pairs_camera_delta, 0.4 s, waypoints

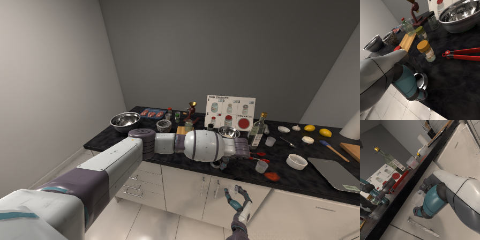R 305 409 699, -19 -32 93, 98 -10 17, 46, tips 21 24 153, 30 91 155, 6 91 155. L 236 269 764, 1 87 50, 50 43 -75, 61, tips 20 -15 153, 31 -96 155, 5 -98 155. Base. Camera 1555, 0 -86 -51

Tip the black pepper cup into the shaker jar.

R: position x=+0 y=+0 z=+0 grip=-4 thumb thumb_x=+0 thumb_y=+2 thumb_z=+0 index index_x=+0 index_y=-1 index_z=+0 middle middle_x=+0 middle_y=-1 middle_z=+0 | L: position x=+25 y=+7 z=-5 rotation rx=+0.3 ry=+4.3 rz=+2.6 grip=-15 thumb thumb_x=+3 thumb_y=-37 thumb_z=-7 index index_x=-1 index_y=+22 index_z=-4 middle middle_x=+0 middle_y=+14 middle_z=-3
